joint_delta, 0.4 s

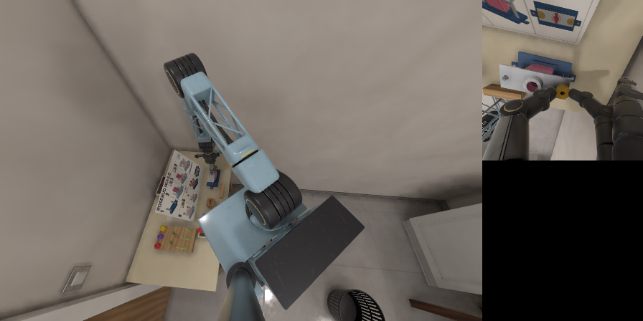R joints -1 66 -2 111 32 4 0, 593 0 113, -1 1 -100, 86 -51 -1, 21, tips 0 -23 175, 30 106 172, 0 21 178, -30 103 174. Torso joints 846. Base. Camera -5 165 1181, 41 -29 -86, -58 -82 0

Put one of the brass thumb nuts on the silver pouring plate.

R478501478501694510718486t500507498i500503498m500488496r500507495 B500500500
